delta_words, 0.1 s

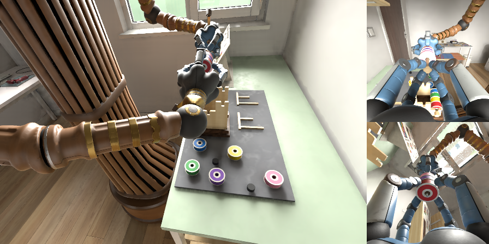R 40 269 587, 19 -2 98, 0 -100 -2, 53, tips 0 -37 179, 35 -1 179, -1 36 178, -38 0 179. L 66 266 723, -18 0 -98, -70 -71 13, 16, tips 0 17 179, 19 0 179, 0 -18 179, -18 0 179. Base. Camera 602, -7 66 75, 99 11 0

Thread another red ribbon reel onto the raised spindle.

R right 0 open 2t500498499i501500499m500502499r498500499 L right 0 tipaway 0 close 15t501485491i488500494m500524485r512499494 B500500500
